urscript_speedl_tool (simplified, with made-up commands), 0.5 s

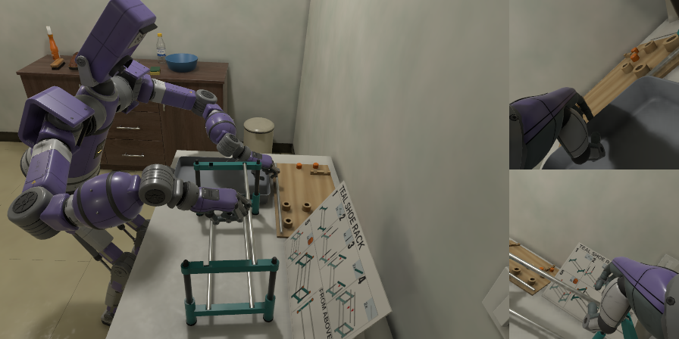R -25 582 644, 35 92 16, 93 -37 7, 15, tips 18 26 107, 18 68 108, 6 43 74, -10 40 66. L 90 799 1130, 31 94 13, -95 31 5, 12, tips 18 -28 107, 18 -66 108, 6 -43 74, -10 -40 66. Base. Camera 830, 2 56 83, 100 -4 0

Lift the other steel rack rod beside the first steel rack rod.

right: speedl(in_tool([0.000, 0.000, 0.000, 0.00, 0.00, 0.00]), a=5)
right: rq_move(215)
right: set_thumb([0.000, 0.000, 0.000])
right: set_index([0.000, 0.000, 0.000])
right: set_middle([0.000, 0.000, 0.000])
right: set_ring([0.000, 0.000, 0.000])
left: speedl(in_tool([0.001, 0.020, -0.006, 0.00, 0.00, 0.00]), a=5)
left: rq_move(222)
left: set_thumb([0.000, 0.000, 0.000])
left: set_index([0.000, 0.000, 0.000])
left: set_middle([0.000, 0.000, 0.000])
left: set_ring([0.000, 0.000, 0.000])
set_base([0.000, 0.000, 0.000])
